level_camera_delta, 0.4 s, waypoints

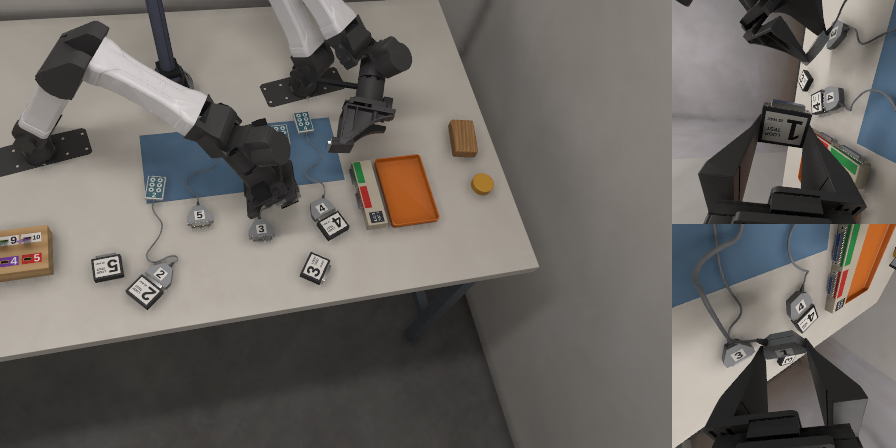R 60 1100 605, 56 80 -20, 82 -52 25, 52. L 167 1042 697, -11 27 -96, 0 96 27, 54. Camera 1984, 13 89 44, 99 -15 0

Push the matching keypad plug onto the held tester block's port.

R478483515540490449490 L474499477489518503490
